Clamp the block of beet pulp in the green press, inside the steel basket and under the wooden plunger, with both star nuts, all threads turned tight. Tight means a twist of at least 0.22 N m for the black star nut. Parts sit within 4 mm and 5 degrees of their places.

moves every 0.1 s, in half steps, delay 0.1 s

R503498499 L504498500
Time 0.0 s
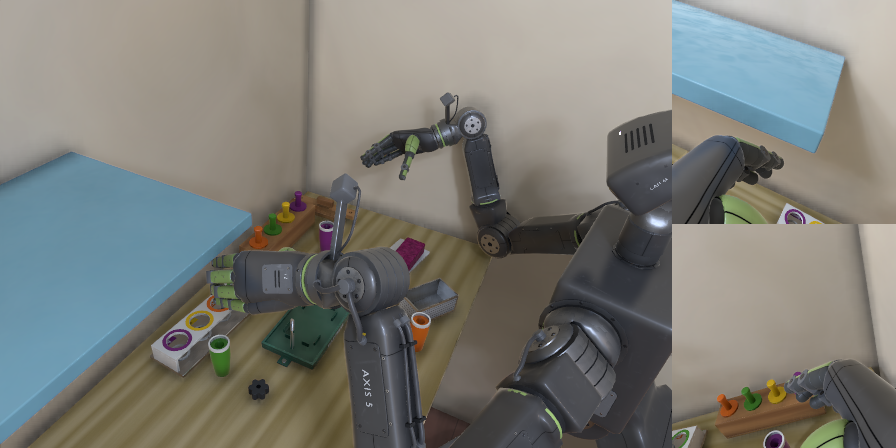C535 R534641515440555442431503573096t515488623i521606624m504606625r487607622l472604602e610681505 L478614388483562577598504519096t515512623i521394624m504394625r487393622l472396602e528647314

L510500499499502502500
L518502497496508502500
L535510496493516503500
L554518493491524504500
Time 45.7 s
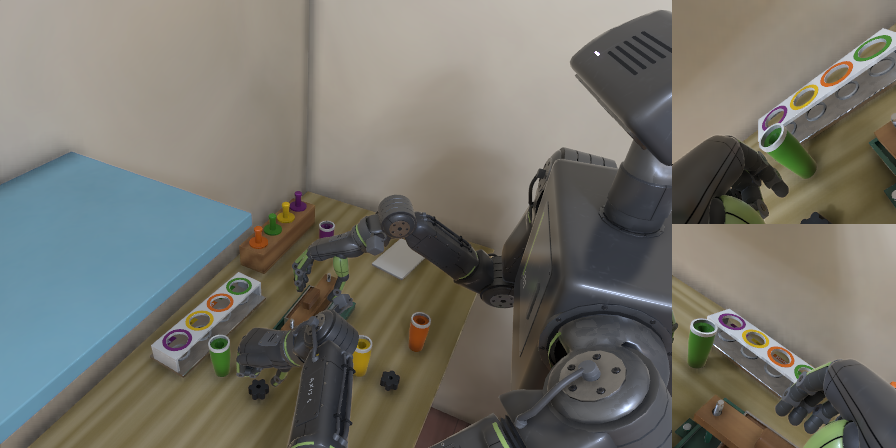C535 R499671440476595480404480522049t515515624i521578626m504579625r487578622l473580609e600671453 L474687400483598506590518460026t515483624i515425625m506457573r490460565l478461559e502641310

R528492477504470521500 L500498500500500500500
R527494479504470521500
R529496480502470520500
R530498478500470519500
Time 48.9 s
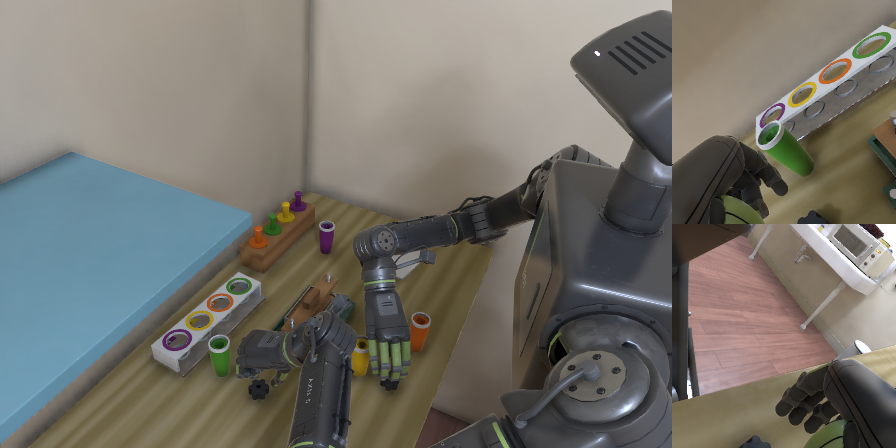C535 R534687409504598483518482403049t515515624i521578626m504579625r487579622l473580609e587654479 L473687401484598506590518460030t515484624i515422625m506456574r490460566l478461560e502641310

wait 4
R502498497 L501498498
hold
hold
L501498498
hold
hold
Rt500497501i500504501m500495498r501499500
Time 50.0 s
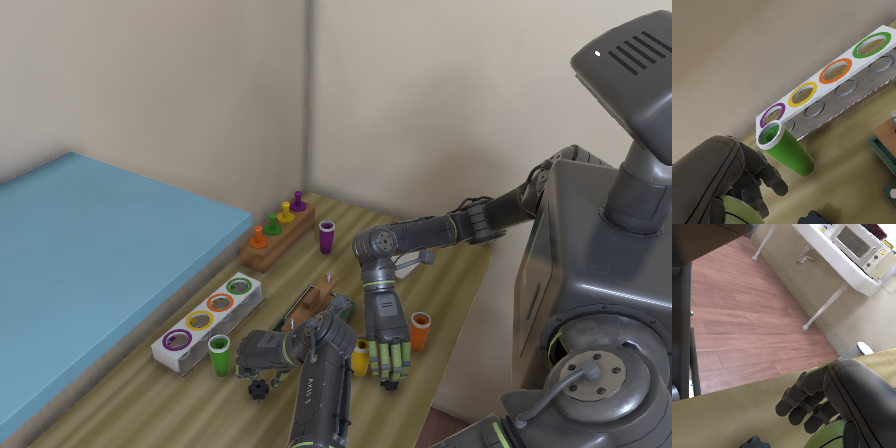C535 R534687409504598483518482403049t515515624i521579626m504578625r487579622l473580609e587654479 L473687400484598506590518460030t515484624i515422625m506456574r490460566l478461560e502641310

Rt499489502i498513501m500482489r501486494l501494500 L501498498
R501500498502500501500t500480501i496521500m501470471r502467476l504472492
Rt500478498i495521497m502472458r502465457l506459471
Rt500484497i496514497m502486465r500478458l504467455
Rm501495480r501493470l501487462
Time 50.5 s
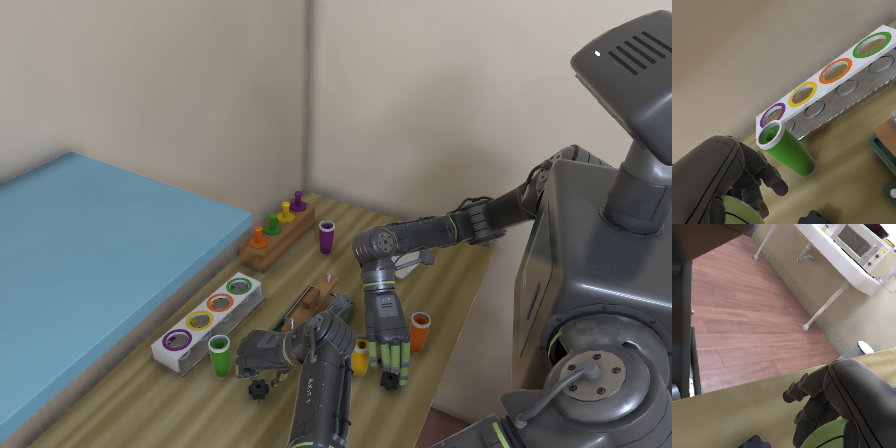C535 R534687409504598483518483403065t515493624i516601625m506545588r488542588l478544591e587654479 L473687400484598506590518460030t515484624i515422625m506456574r490460566l478461560e502641310

Rm500499491l500500480
Rm500499496l501500496
Rr500500498l501500498
Rt500504501i500496501r500501498l501501498
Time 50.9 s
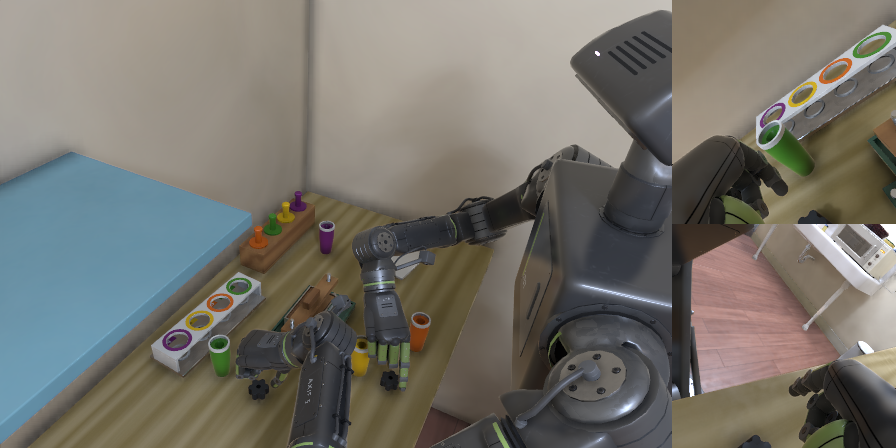C535 R534687409504599483518483403072t515488623i515606624m506544574r490539568l479538562e587654479 L473687400484598506590518460030t515484624i515422625m506456574r490460566l478461560e502641310

R501502498502500501500t500517502i500482502l500501498 L498506499498500496500
R502506497504500500500t500516501 L494518501495500490500
R504514493511500502500t500513500i500487500 L495530504493500481500
R504520493514500504500t500509500i500489500 L496540502490500478500
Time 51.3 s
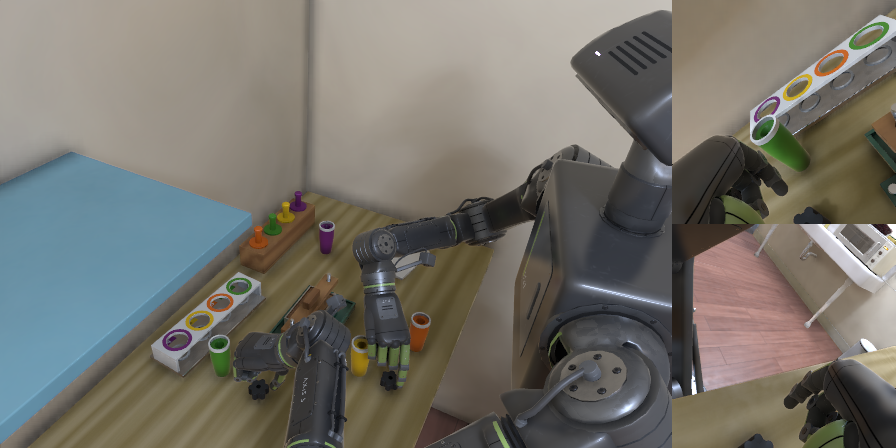C535 R535689409503599487518487403046t515504624i515588625m506544574r490540566l478539560e586654478 L473691401491600503591509459030t515484624i515422625m506456574r490460566l478461560e502641312

R501522494516500505500t500502500i500499500 L496538500493500481500
R501522494516500505500t500507500i500494500m500500499r500500499l501500499 L500524500
R502522497514500504500t500504500i500495500m500500501r500500501 L502512497
R502522497510500504500i500495500m500500501r500500501
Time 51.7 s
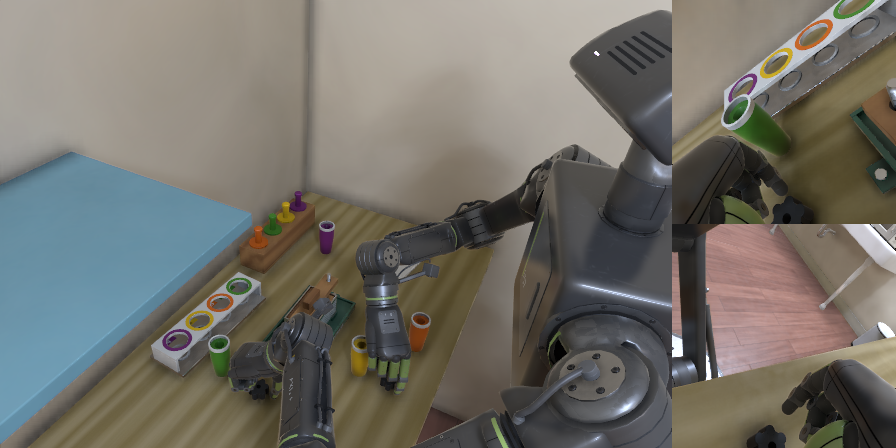C535 R534694408500600497519497402038t515510625i515582625m506544574r490540566l479539560e585655477 L472697401500600499591500459030t515484624i515422625m506456574r490460566l478461560e502642314

R501518498t500503500i500498500m500500501 L501498498
R501512498t500503500
Rt501500500i500498500m500500499
R503500499t501505499i501492499m500500498r500500498
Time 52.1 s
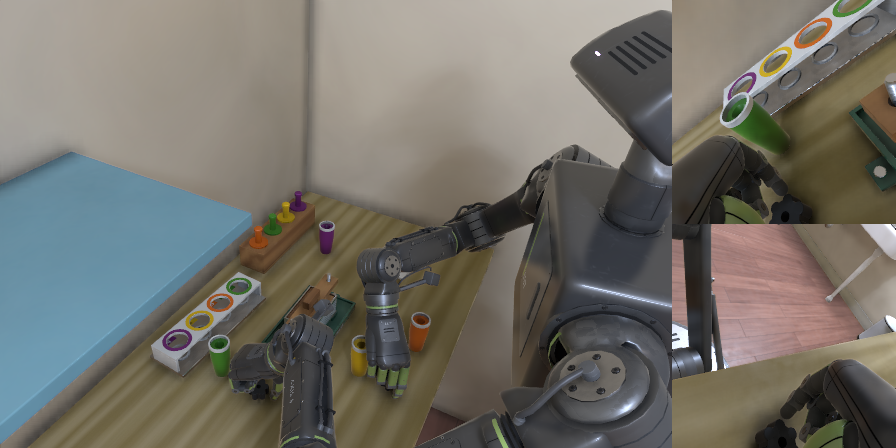C535 R534698408499600500519500402032t515514625i515579625m506544575r490540567l479539559e585656476 L472698401500600499591500459030t515484624i515422625m506456574r490460566l478461560e503643314

Rt500501500i500499500m500500499r500500499
Ri500502500
Rt499502500i499499500m500500501r500500501l500500501 Lt500497500i500502500
Rt500505500i500495500 Lt500495500i500505500
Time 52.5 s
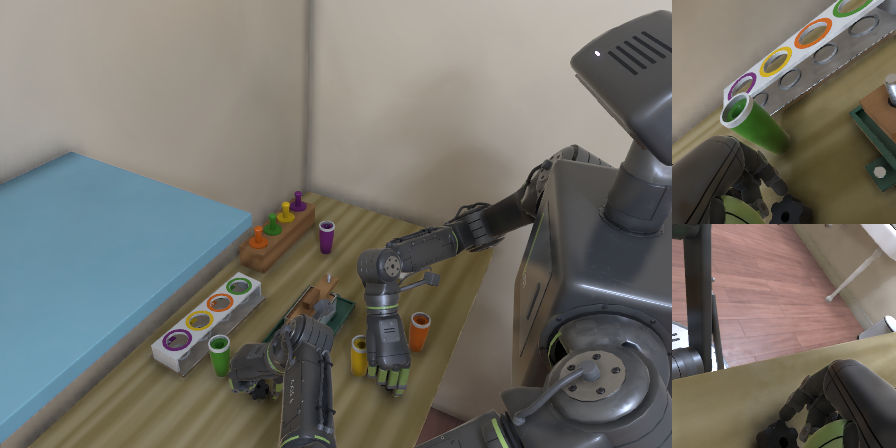C535 R535698408499600500519500402030t515515624i515577625m506544574r490540566l479539559e585656476 L472698401500600500591500459030t515484624i515422625m506456574r490460566l478461560e503643314

R500498500i500495500 Lt500495500
Rt500505500i500496500 Lt500496500i500505500
Rt500504500i500496500 Lt500496500i500505500
Rt500504500i500495500 Lt500496500i500505500
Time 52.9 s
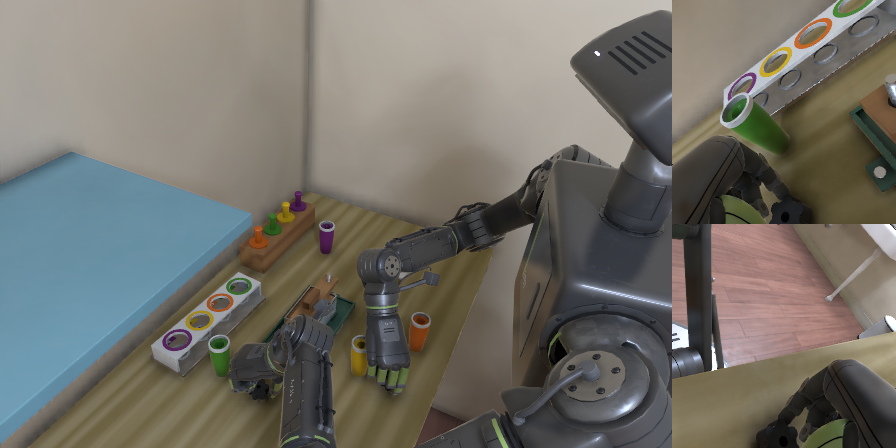C535 R534698408499600500519500402021t515521624i515571625m506543574r490540566l479539560e585656476 L472698401500600500591500459021t515479624i515429625m506456574r490460566l478461560e503643314

Rt500504500 Lt500496500i500505500
R501498498t500504500i500495500 Lt500496500i500505500
Rt500501500i499500500 Lt500496500i500505500
Rt500505499i500495499m500500499r500500499l500500499 Lt500496499i500504499
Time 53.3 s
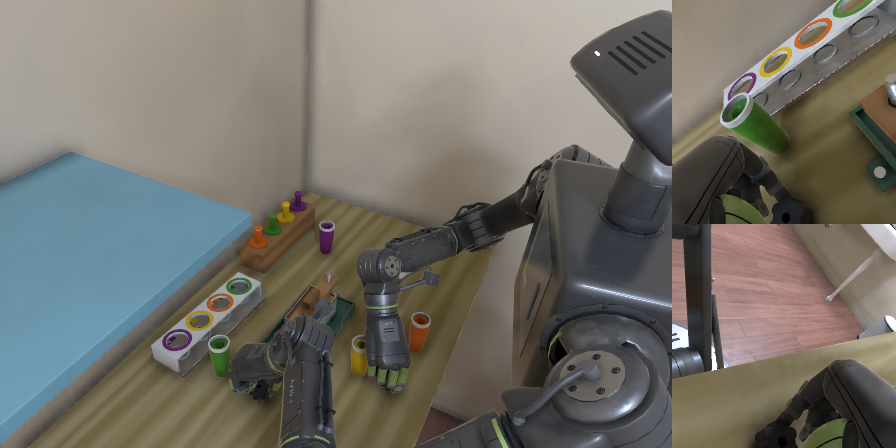C535 R534698408499600500519500402017t515524625i515568626m506543574r490540566l479539560e585656476 L472698401500600500591500459016t515476625i515432626m506456574r490460566l478461560e503642314

R501498498t500510497i501490497m500500497r500500497l500500497 Lt500491498i501509498m500500498r500500498l501500498
Rt501514496i502485496l501500497 Lt501486496i502514495m500500497r500500497
Rm500500497r500500497 Lt501486496m500500497l501499497
Rt501514497i502486496m500500497r500500497l501501497 Lt501484496i502515495m500500497r500500497
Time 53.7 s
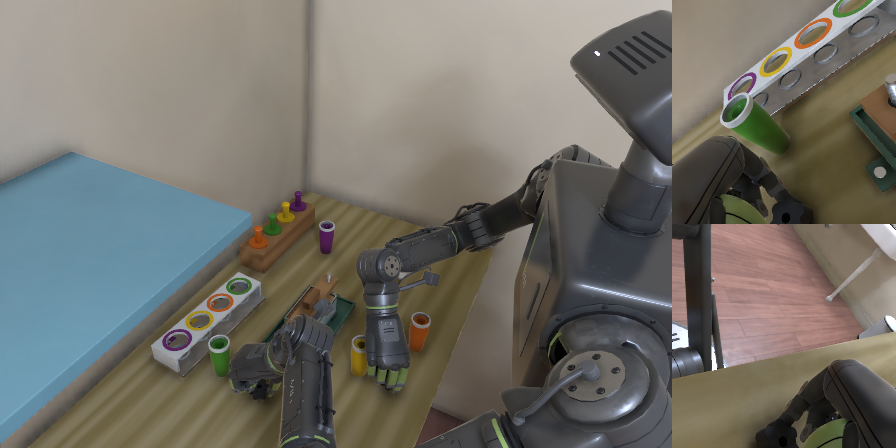C535 R534698408499600500519500402014t515526624i515566625m506544571r490540564l479539557e585656476 L472698401500600500591500459014t515474624i515434625m507456571r490460564l479461558e503643314

Rt501510498i502490497m500500497r500500497 Li502515496m500500497r500500497l501500498
Rt500508499i501492498m500500497r500500497 Lt501489498i501510498m500500497r500500497l500500498
R503488499500502500500m500500497r500500497l500500498 L501488498t501491498i501509498m500500497r500500497l500500498
R504476498m500500497l500500498 L503474499500502500500m500500497r500500497l500500498
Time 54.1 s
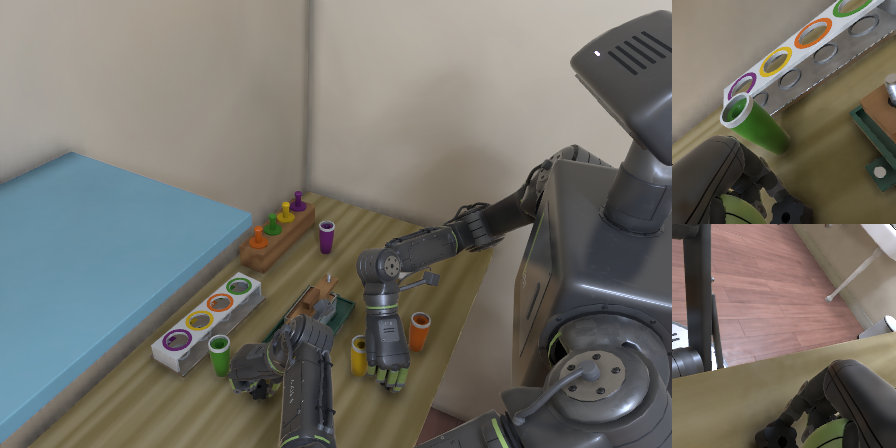C535 R534697408499600500518500402015t515525624i515566625m506544567r490540560l479540554e585656476 L472697401500600500591500459014t515474624i515433625m507456568r490460560l479460555e502642314

R512458500500510500500t501509498m500500497r500501497l500500498 L506460506500512500500m500500497l500499498
R521440504500524500500 L509450515500526500500m500500497r500499498l500499498e480468497
R520430517500532500500m500501498l500501499 L515446526500534500500
R510432534500536500500m500501498r500501499l500501499 L518446532500536500500
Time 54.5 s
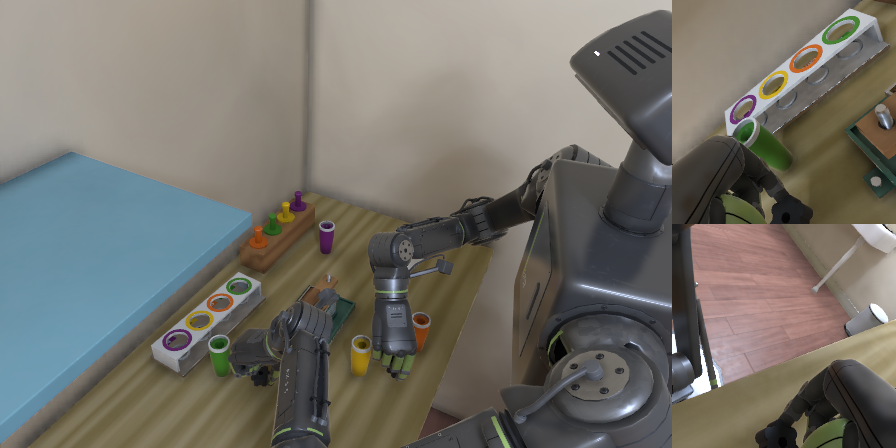C535 R537687409499600500506500400015t515525624i515566625m507544565r490541557l479540552e587654479 L474689403500600500585500447014t515474624i515433625m507456564r490460558l478459553e500639313

R494440548500536500500t501511497i502489497 L520450536500536500500t500491498m500499499r499499499l500499498
R483448558500536500500t501513497i502487497r499501499l500501499 L521452539500536500500
R475458564500536500500t501514497r499501499 L523456542500538500500
R469468566500534500500t500508498i501492498 L523456542500538500500r500499499
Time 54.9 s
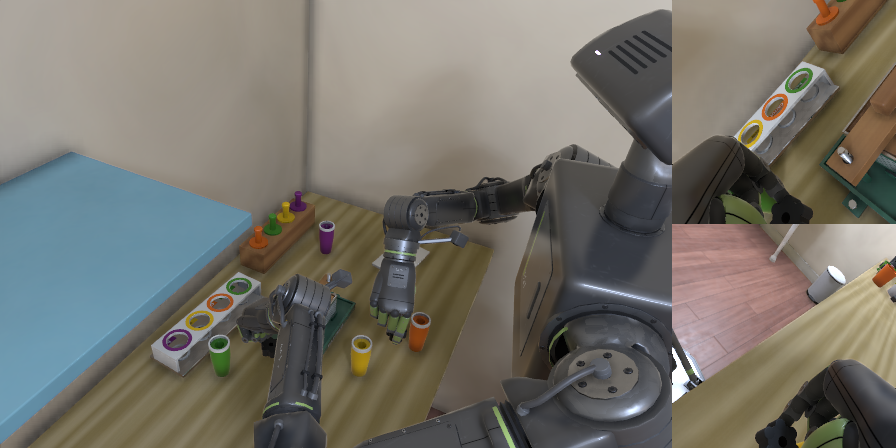C535 R534674422499600500475500403015t515526624i515566625m507545563r490542556l478542551e596644489 L479677413499600499565500424015t515474624i515433625m507455563r490459557l478458551e495631317

R463474564500534500500r500501499 L525460543500536500500
R460480565500536500500 L526466546500536500500
R457484565502536501500 L526478546500534500500
R456488564502536501500 L523494542501532498500e495486535
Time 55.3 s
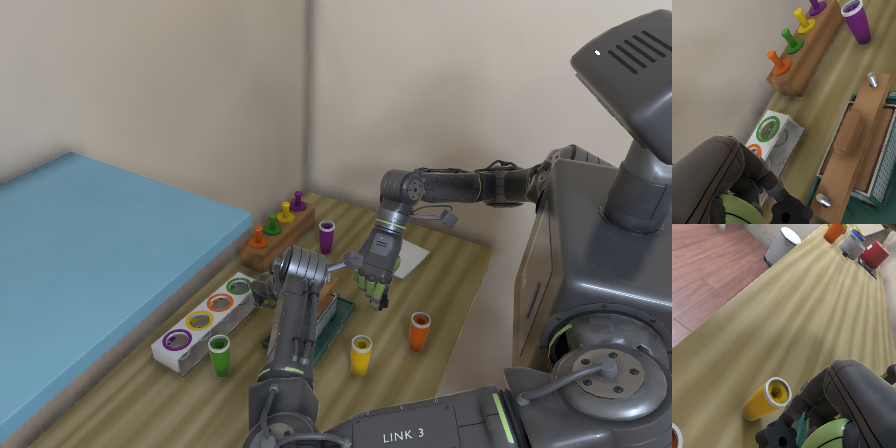C535 R526669437499600500451499413015t515525624i515566625m507545563r490543556l478542551e600638493 L484670423499600499542499409015t515474624i515433625m507455563r490458556l478458551e493626325

R452492562500536500500 L517506527503524499500
R451494561500536500500 L506512509502516501500r500499500
R447498559502536501500 L504510498
R447502556502534501500 L502502497500502500500
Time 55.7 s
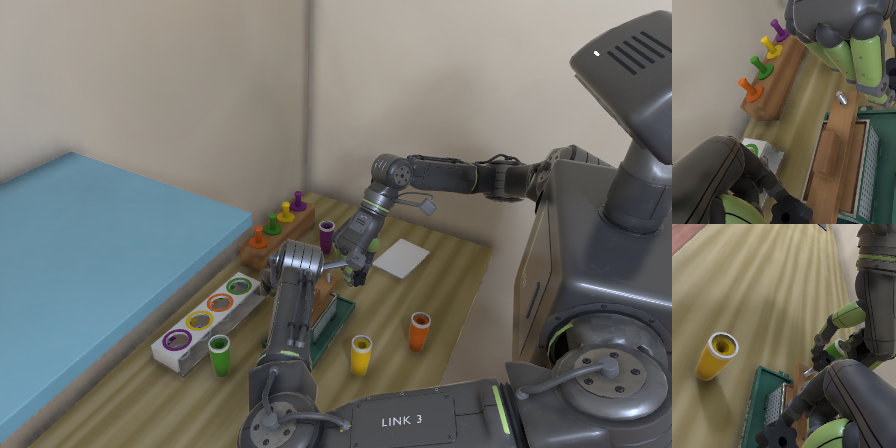C535 R515669452499600500429499430015t515525624i515566625m507545563r490543556l478542551e599636494 L486673427499600499529499404015t515474624i515433625m507455563r490457556l478458551e493626327

R448506550502532501500
R449508544502532501500t501510498i502490498
R466514528502524501500t501512497i502488497
R485516509502516501500t501514497i502486496
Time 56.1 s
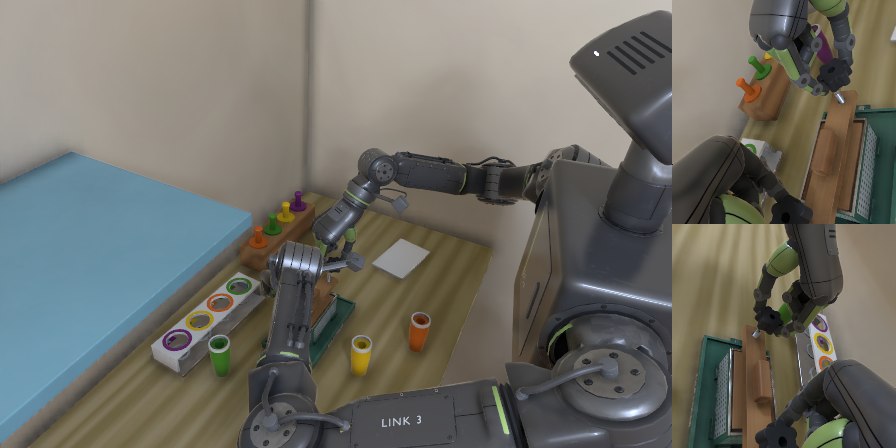C535 R504671462499600500415499447015t515525624i515566625m507545563r490543556l478542551e596638493 L486673427499600499529499404015t515474624i515433625m507455563r490457556l478458551e493626328

R498510499t501515497 L502498497
R502502497t501508498i501492498
hold
hold
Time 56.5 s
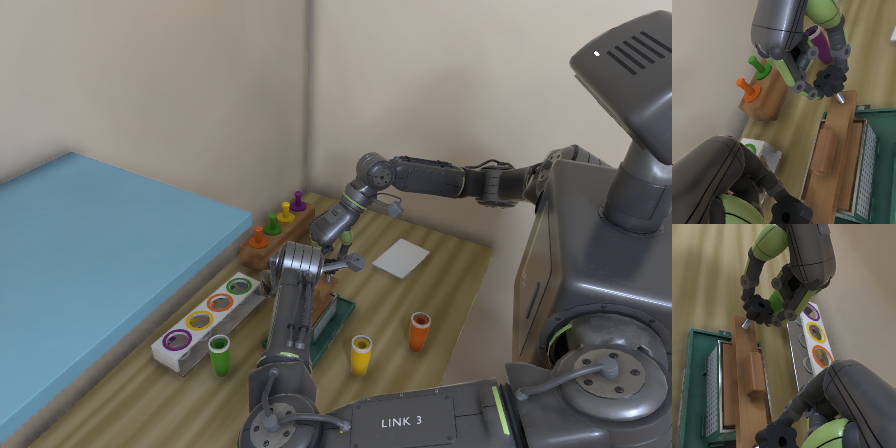C535 R504673462499600500413499450015t515525624i515566625m507545563r490543556l478542551e596639493 L486673427499600499529499404015t515474624i515433625m507455563r490457556l478458551e493626327

hold
R501498498
R501500498 L502500497
R502502497499500502500 L502502497
R502504497 L499504497
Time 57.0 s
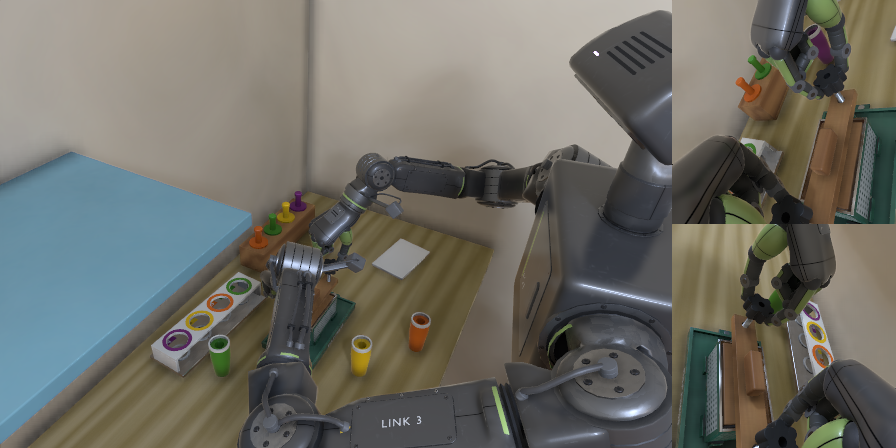C535 R504673462499600500413499450015t515525624i515566625m507545563r490543556l478542551e596639493 L486673427499600499529499404015t515474624i515433625m507455563r490457556l478458551e493626327

R501502498 L499504497
R499504497 L502504497502500501500
R500504496 L502504497
R502504497 L501504498
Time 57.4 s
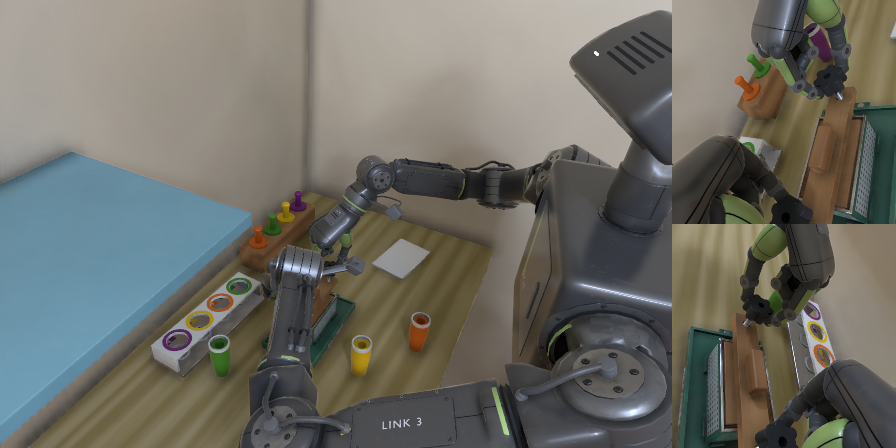C535 R504675462498600500413498450015t515525624i515566625m507545563r490543556l478542551e596640492 L486675427499600500529500404015t515474624i515433625m507455563r490457556l478458551e494627327

R501502498 L501504498
R501502498
R501504498 L502504497
R502508497 L501508498
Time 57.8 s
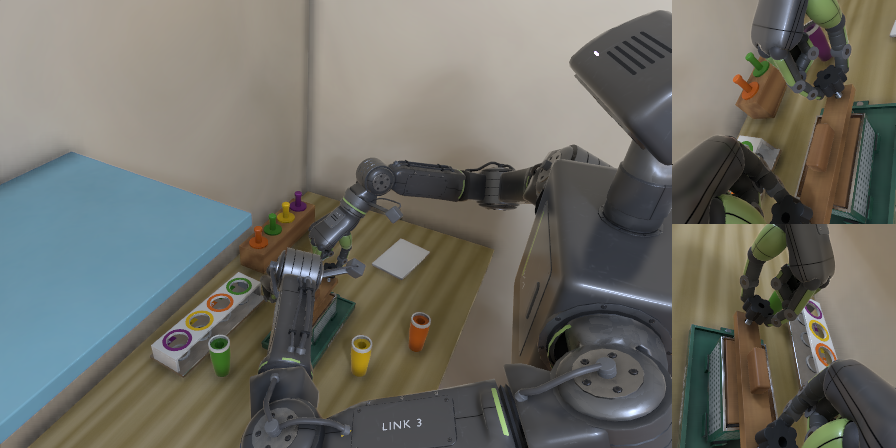C535 R504676462498600500413498450015t515525624i515566625m507545563r490543556l478542551e597640492 L486676427499600500529500404015t515474624i515433625m507455563r490457556l478458551e494627327

R502506497 L501508498
R501504498 L501504498
R501504498 L502502497
R501504498 L502504497
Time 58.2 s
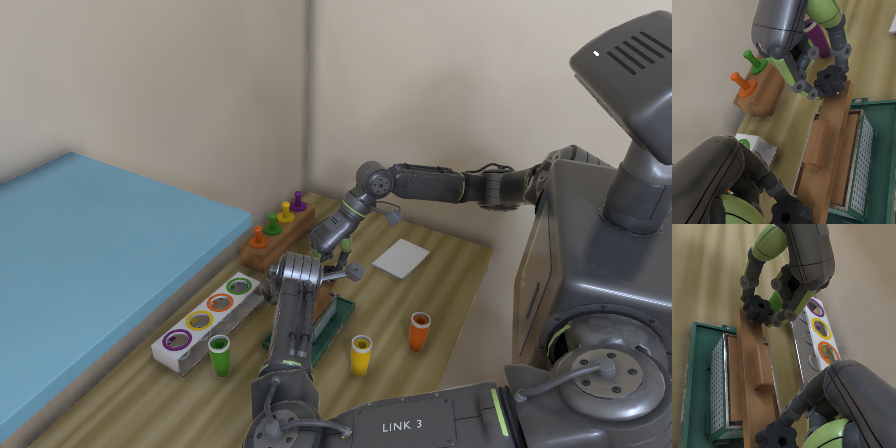C535 R504678462498600500413498450015t515525624i515566625m507545563r490543556l478542551e597641492 L486678427499600500529500404015t515474624i515433625m507455563r490457556l478458551e494628327

hold
Rt500510498i501490497 L501500498i502510498
Rt501512498i502488497 Lt500490498i502511498
Rt501514497i502486496
Lt500489498
Rt500506499i501494499 Lt500495499i501505499
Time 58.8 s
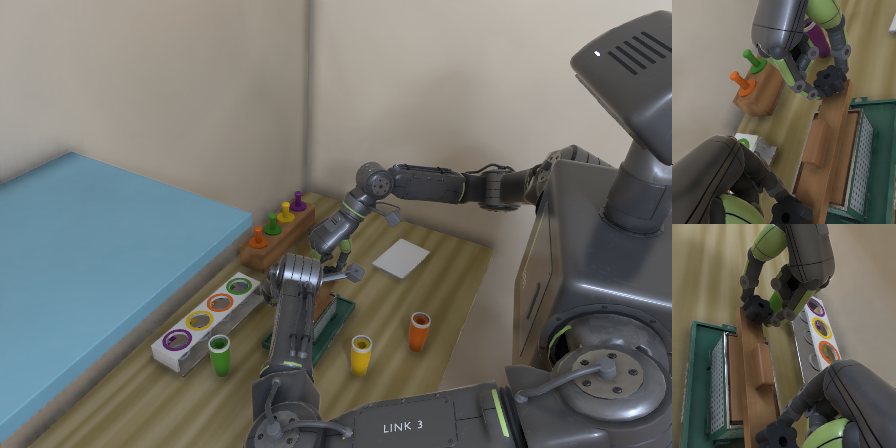C535 R504678462498600500413498450016t515525624i515567625m507545563r490543556l478542551e597641491 L486678427499600500529500404016t515475624i515433626m507455563r490457556l478458551e495629327

Rt500499500i500501500 Lt500501500i500499500
Rt500497500i500503500 Lt500503500i500497500
Rt500495500i500504500 Lt500504500i500495500
R502498497500498500500t500491500i500510500m500499504r500498502l500499501 L501498498500498500500t500509500i500490500m500501504r500502502l500501501
Rt500493500m500499506r500498506l501498505 Lt500507500m500500506r500501504l501502505
R504498500497500505500t500496500i500506500m500500506r500499505l500499504 L505496496505496503500i500495500m500500506r500503505l500502504
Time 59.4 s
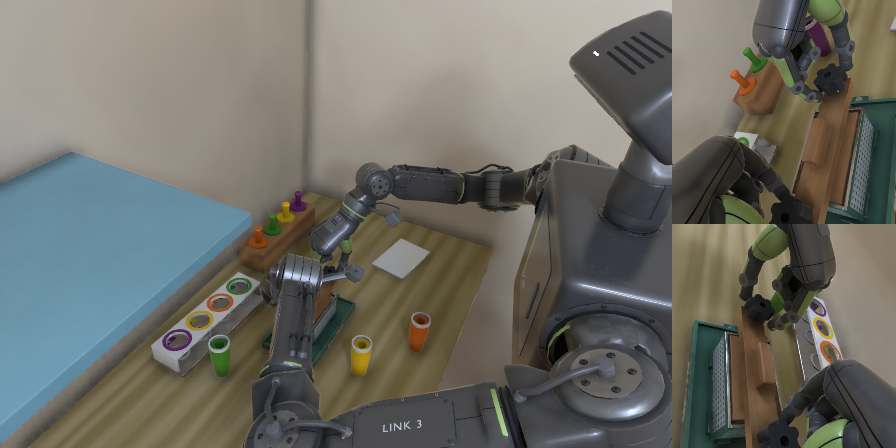C535 R504678462498600500414499449027t515517624i515576625m507544566r490541558l478541552e597641491 L486678427499600500530500405028t515483624i515424626m507456567r490459558l478459552e495629327

R508500502493504512500i500501500m500500506r500500503l501498504 L508498491511492505500t500501500m500500506r500501506l501501506
R512502503490504520500m500500505r500500505l500499504 L509502489516486508500m500501505
R514502504487502525500m500500504l501499504 L509504489520482510500r500499503l501501504
R513504506485502524500 L511504490520480510500r500500502l500500502
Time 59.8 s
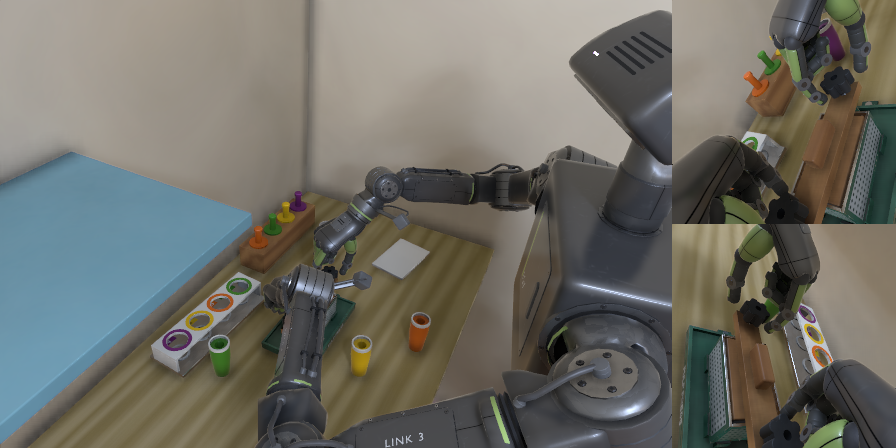C535 R505679462485599493414483452029t515516624i515577625m507544573r490540564l478539558e606640492 L487679426493599510539512409029t515484624i515423626m507457573r490459564l479461558e497634321

R511506505485504524500r500500502e548508487 L510504492520480510500m499500501r500500502
R508506502486504522500m500500501l500500501 L509504494520480510500l500500501
R506506501488502519500 L509504494520480510500m500500501
R504502500493502512500 L508504495520482510500
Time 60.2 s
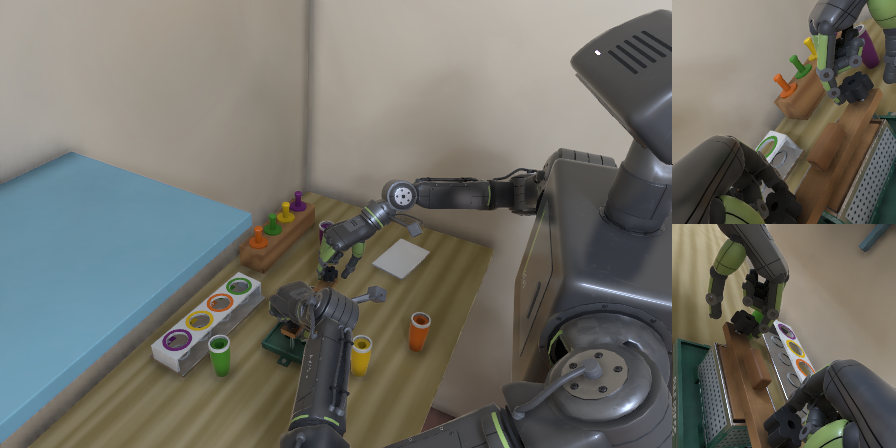C535 R506680463469594483417465456030t515516624i515579625m507544574r490540566l479539560e615642489 L489680425484596523550528418029t515484624i515422626m506457574r490460566l479461560e504644317

L507504497516484508500
Ri500497500 L505502496511490505500
R501498498i500496500 Li500502499
Li500503499
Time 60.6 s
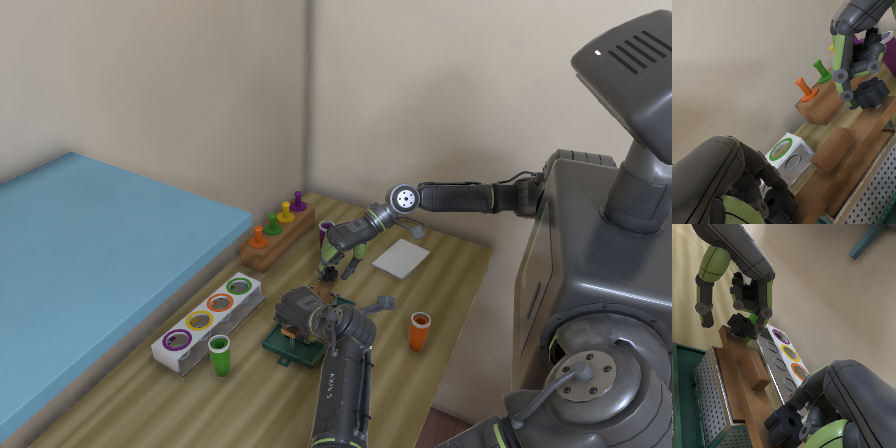C535 R506680463467593482418463457030t515516624i515579625m507544574r490540566l479539560e616642488 L489681425478593530555537425030t515484624i515420626m506457574r490460566l479461560e508650315

L501498498i500504499
Ri500495500
R504498509 L513498494e498500499
R507498523502500501500 L528498489499498502500i500504500e505504496
R513498532 L535498481i500506500
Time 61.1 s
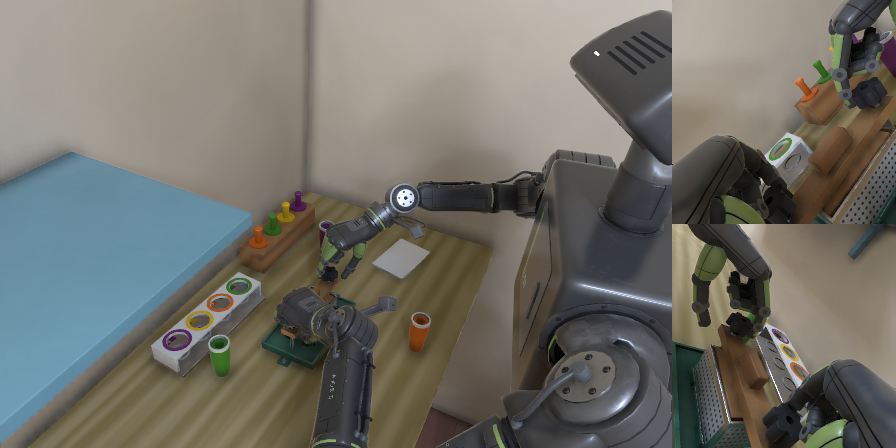C535 R506681465467593483418462457031t515516624i515581626m507544574r490540566l479539560e616642489 L491681424477593529556537426032t515484624i515417625m506457574r490460566l479461560e509650315

R521498531i501491499 L532498475i500509500
R529498518 L515498467i499511500
R534498502500498500500i502490499 L497500463i499510499
R530498486 L479500469
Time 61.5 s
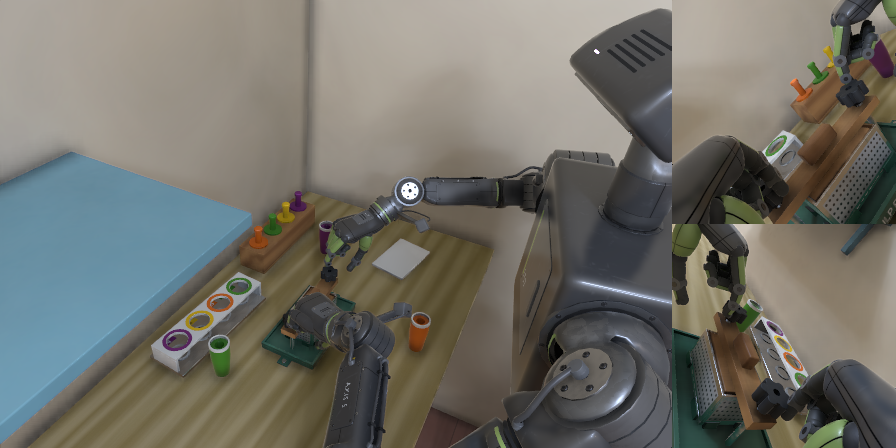C535 R512680471466593483418462457028t515516624i515575625m507544574r490540566l479539560e621639489 L495681420477593529555537425027t515484624i515426625m506457574r490460566l479461560e510651310

R521498473 L469500478500500500500
R510500464i501500500 L461500490i499499500
R499500460i501503500 L461500502i498494501
R487500464i500505501 L467500515i498490502
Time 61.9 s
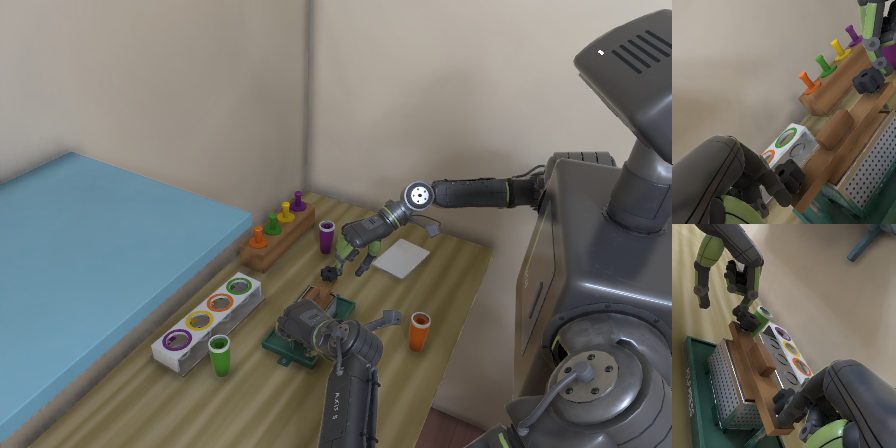C535 R514681464466593483418462457025t515516624i516569624m507544574r490540566l479539560e623638489 L489681417477593529555537425023t515484624i516435624m507457574r490460566l479461560e509649307

R476500474i500507501 L479500527i498487502
R471500489i499509501 L498500534i499486501
R470498507i499510501 L519498535i500488500e497504531
R476496523i498509501 L532496524i501493500e503506523
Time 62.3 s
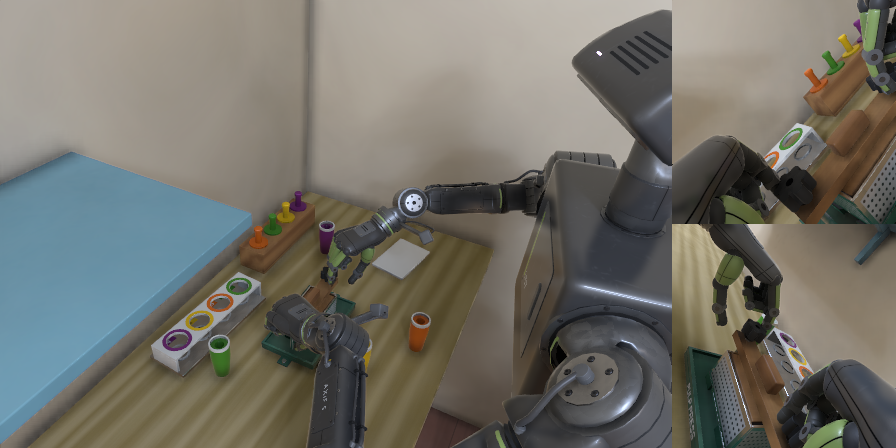C535 R509681461467593482418462456028t515516624i517576625m507544574r490540566l479539560e618642488 L486682422477593529556537426030t515484624i513419625m507457574r490460566l479461560e508649313

R487496532 L540496511e509512512
R500496535 L543498496i502501500e510512499
R511496535i498496499 L538498484i502505500
R522496525i499493499 L525498475i501509500
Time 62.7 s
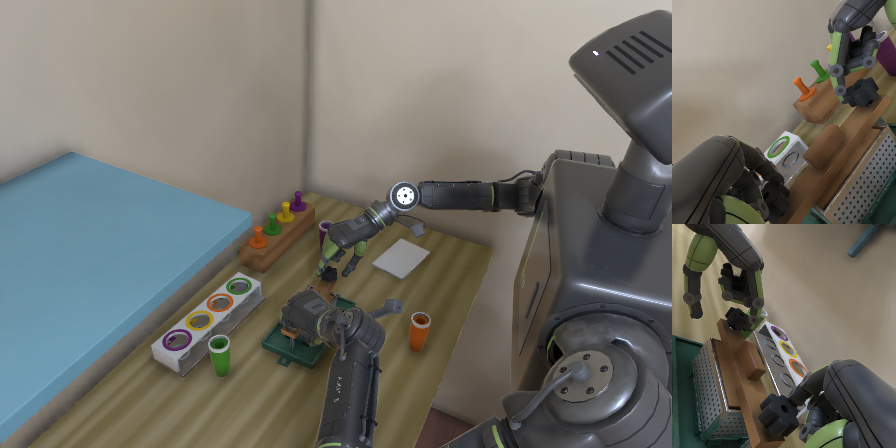C535 R508681468466593482418462457033t515516624i514586626m507544574r490540566l479539560e617641489 L494681423477593529555537425034t515484624i515412625m506457574r490460566l479461560e510651314

R530496512i500491499 L508498467i500511500
R531498496i501491500 L490500466i499512500
R527498479i502491500 L472500469i499511500
R516498466i502493500 L460502480i499507499
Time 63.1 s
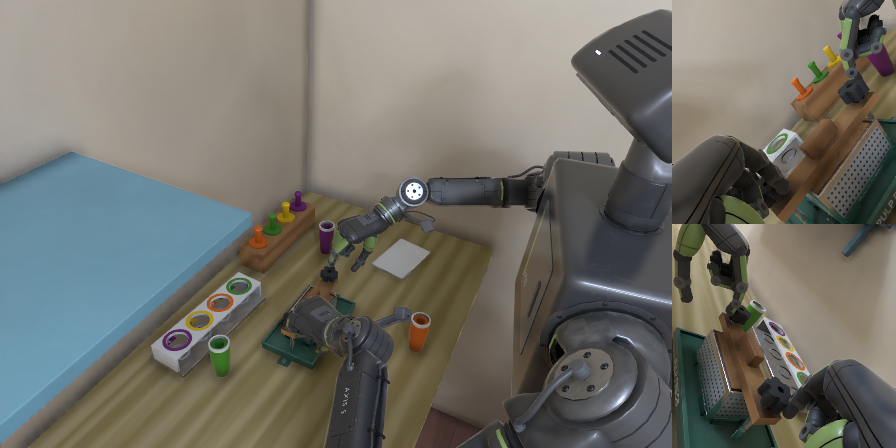C535 R514681469466592483418462457029t515516624i514576625m507544574r490540566l479539560e623639489 L494681418478593530554537425027t515484624i517427625m506457574r490460566l479461560e510650308

R506500459 L455502493i498501500
R494502461i501502501 L460502508i497494501
R479500469i501506501 L470502522i497488502
R471500482i500507501 L488500530i497485501
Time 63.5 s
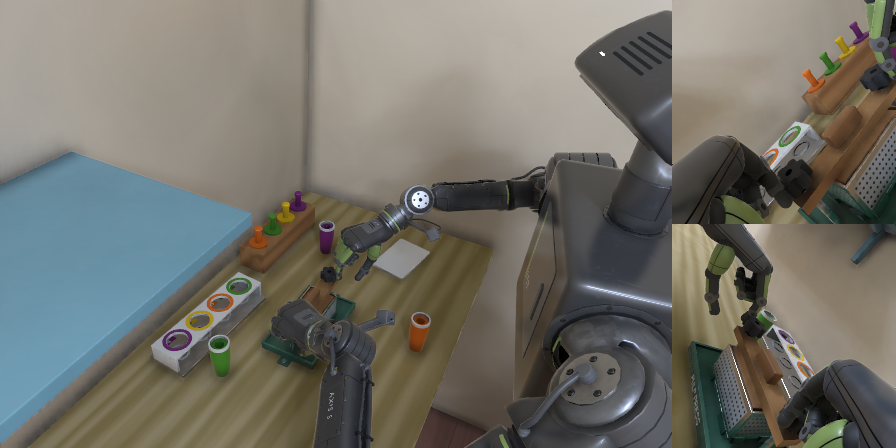C535 R513681461466593483418462456025t515516624i516569624m507544574r490540566l479539560e622640488 L486681418477593529556537426023t515484624i515434624m507457574r490460566l479461560e508649309

R469500497i499509501 L506500536i498484501
R473498517i499509501 L527498533i499488500e501504529
R482496529i498507501 L540496520i501494500e505506519
R493496534i498503500 L542496505i502499500e509510505
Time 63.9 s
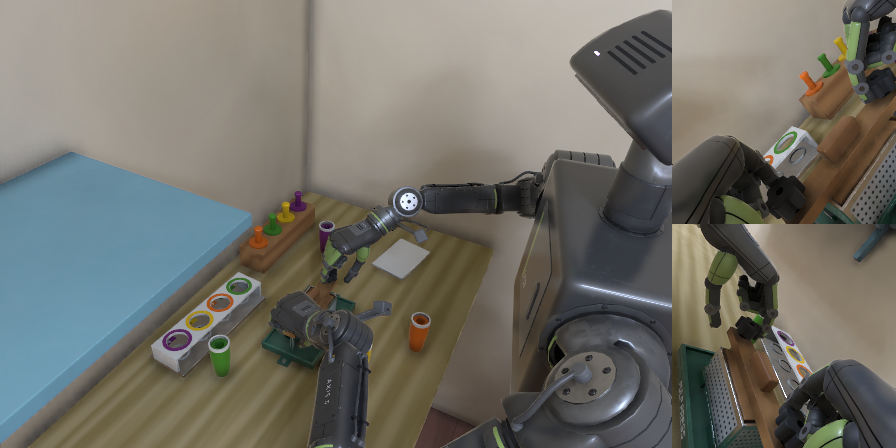C535 R508681463467593482418462456031t515516624i516581626m507544574r490540566l479539560e618642488 L488682423477593529556537426032t515484624i513416625m507457574r490460566l479461560e508649313

R506496536i498498500 L541498490i502503500e510512495
R516496531i499495500 L530498478i502508500
R527496521i500492500 L516498470i501510500
R530498504i501490499 L499498467i500512500
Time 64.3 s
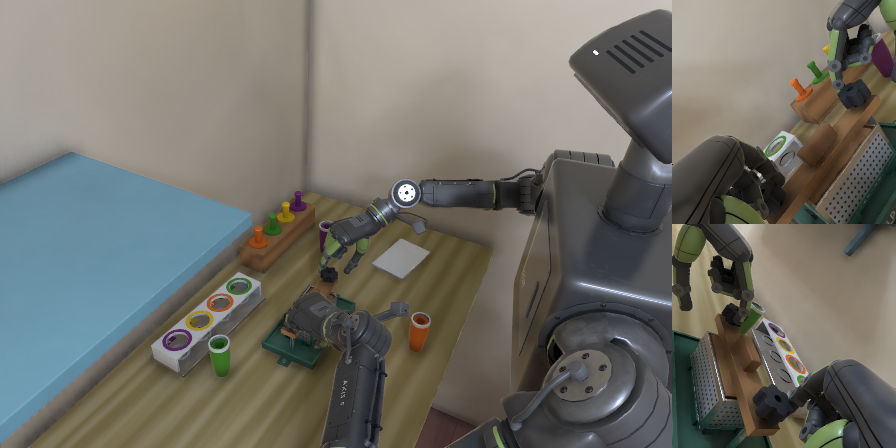C535 R510681471466593483418462457033t515516624i513585626m507544574r490540566l479539560e619640489 L495682422477593530555537425033t515484624i517414625m506457574r490460566l479461560e510651312

R532498487i501490499 L480500467i499512500
R522500471i502492499 L465502474i499509500
R511500462i502495500 L457502486i498504500
R499500460 L455502501i497497500
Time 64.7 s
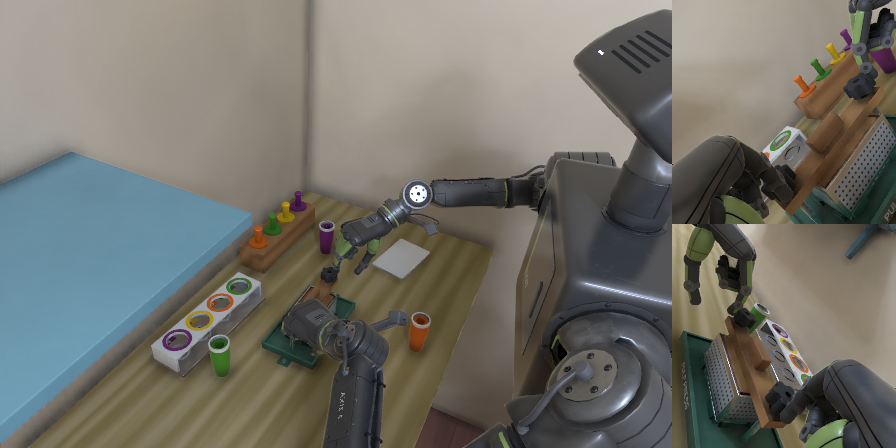C535 R515681467466592483418462457026t515516624i515570624m507544574r490540566l479539560e624638489 L491681417477593530554537425023t515484624i517434624m506457574r490460566l479461560e509649307

R485500463i501504501 L465500516i497491501
R475500475i500506501 L479502527i497487502
R471500489i500509501 L497500536i498484502
R470498507i499510501 L519498535i499486501
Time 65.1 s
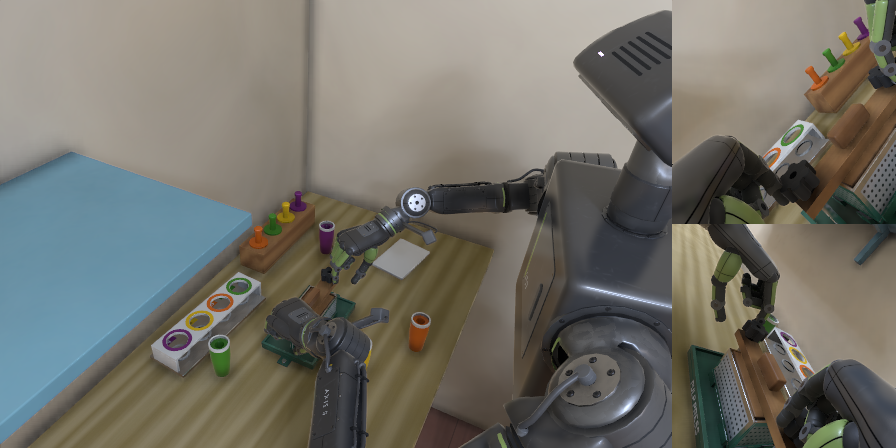C535 R510681460467593482418462456026t515516624i517572625m507544574r490540566l479539560e620641488 L485682420477593529556537426028t515484624i514425626m507457574r490460566l479461560e508649311

R476498523i499509501 L533496527i500492500e501506524
R487496532i498506501 L540496511i501497500e504508512
R500496535 L542496497i502501500e510510499
R512496533i498497500 L535498484i502505500e510508487
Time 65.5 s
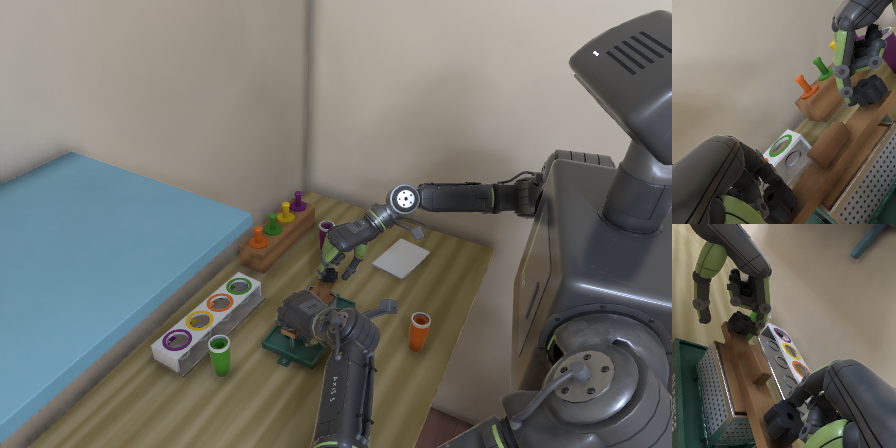C535 R507682466467593482418462456033t515516624i515586626m507544574r490540566l479539560e617642488 L492682424477593529556537426034t515484624i514412625m506457574r490460566l479461560e509651314

R523496528i499493499 L526498474i502509500
R529498513i500490499 L509500466i501511500
R531498496i501489499 L490500466i499513499
R525498478i502491500 L471500471i499512499
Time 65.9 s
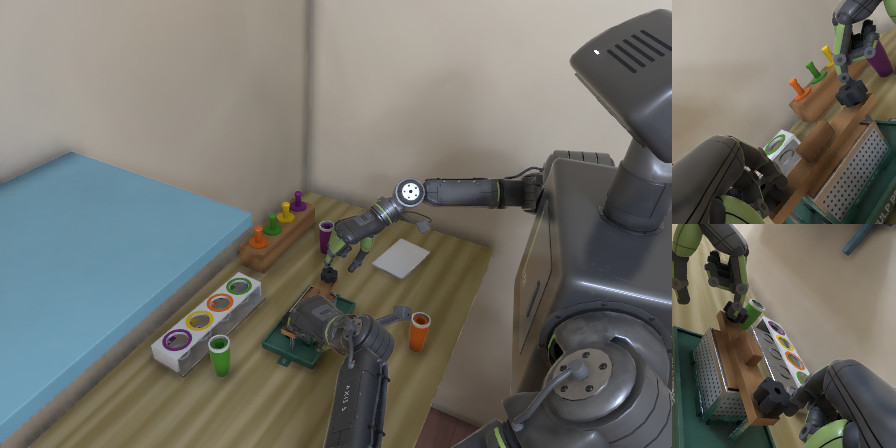C535 R512681471466592483418462457030t515516624i513579625m507544574r490540566l479539560e622639489 L495682420477593530554537425030t515484624i517421626m506457574r490460566l479461560e510651309

R519500465i502494500 L460500480
R505500461e505492503 L456502494i498500500
R492500460 L460502508i497493501
R478500470i501505501 L470502522i496488502
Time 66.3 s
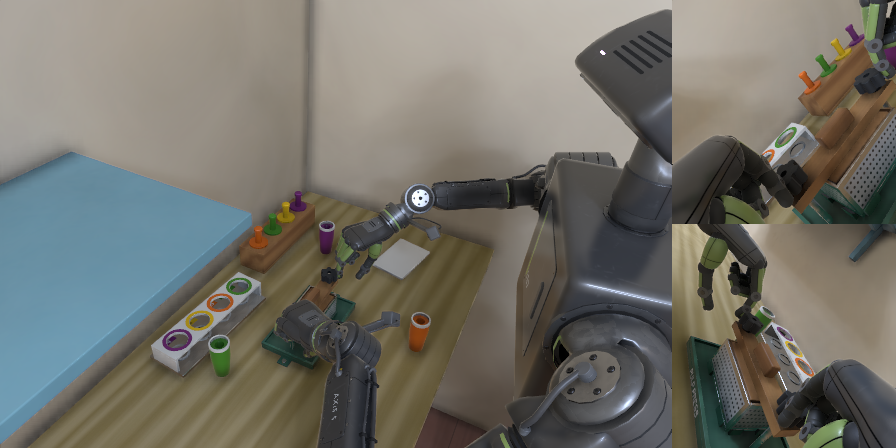C535 R514681463466593483418462457025t515516624i516569624m507544574r490540566l479539560e623638489 L488682417477593530555538425022t515484624i516436623m506457574r490460566l479461560e509648308

R471500482i500507501 L486502531i497485502
R471500498i500509501 L507500535i498484502
R472498515i499510501 L527498533i499488500
R482496529 L538498519
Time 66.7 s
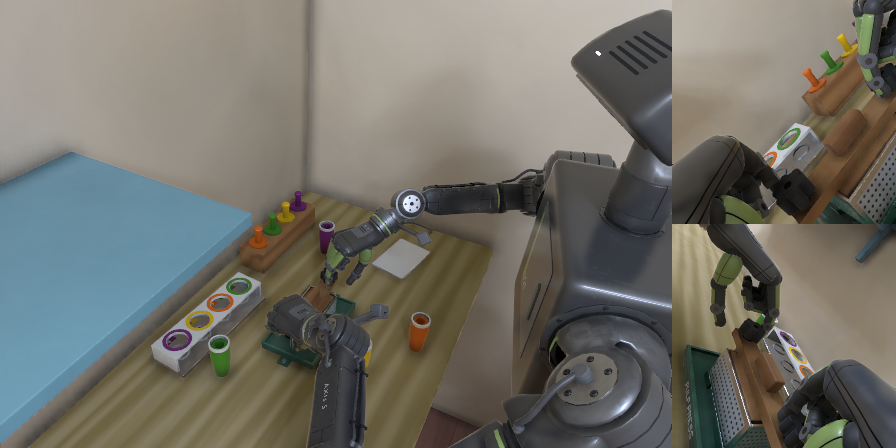C535 R508682462467593482418462456029t515516624i517578626m507544574r490540566l479539560e617642488 L487682423477593529556537426031t515484624i513418625m507457574r490460566l479461560e508650314

R492494535i498504500 L544498506i501498500e506510506
R499494528i498499500 L534496498i502503500
Ri498495499 Li503507501
R502496504i498492499 Li502510500
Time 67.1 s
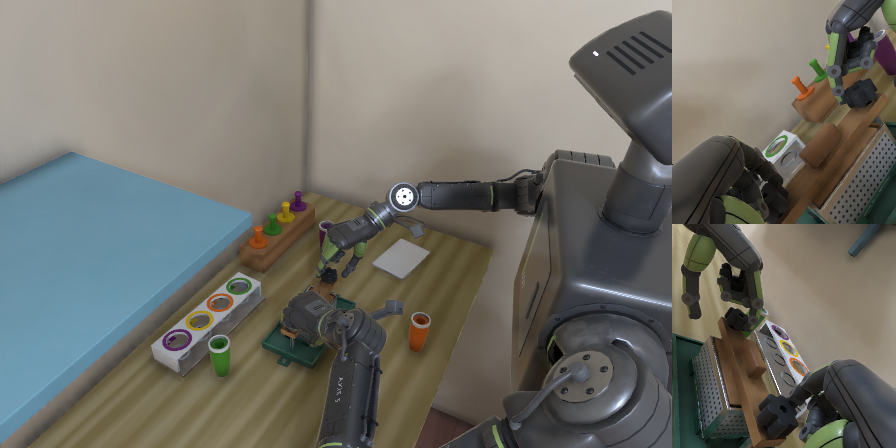C535 R507682467467593482418462456033t515516624i515585626m507544574r490540566l479539560e616641489 L493682424477593529556537426034t515484624i514413625m506457574r490460566l479461560e509651315

Ri499491499 Li502511500
Ri499490500 Li501512500
Ri500489500 Li501513500
Ri500489500 Li501514500
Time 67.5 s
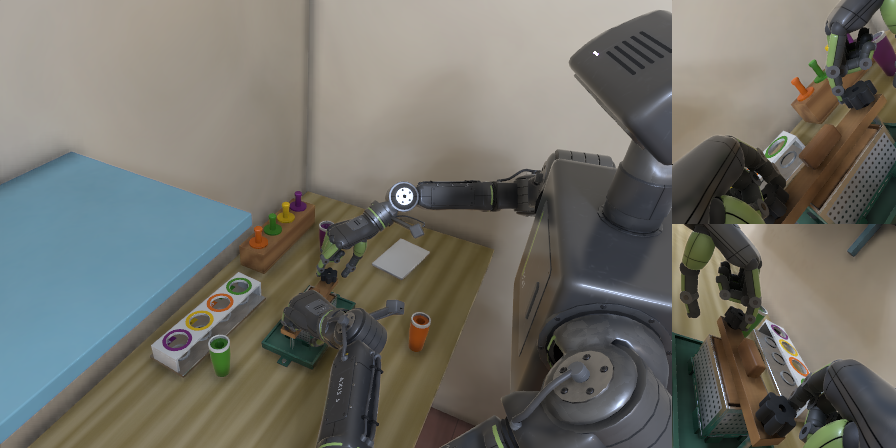C535 R507682467467593482418462456032t515516624i514583625m507544574r490540566l479539560e616642489 L493682424477593529555537425032t515484624i515417626m506457574r490460566l479461560e509651315

Ri501488499 Li501514499
R504498500501502498500i501488499 Li500514499
R501496494505512491500i502487499 L498498503493496493500
R498494487508522484500i502487499 L493494512482490487500i500514498
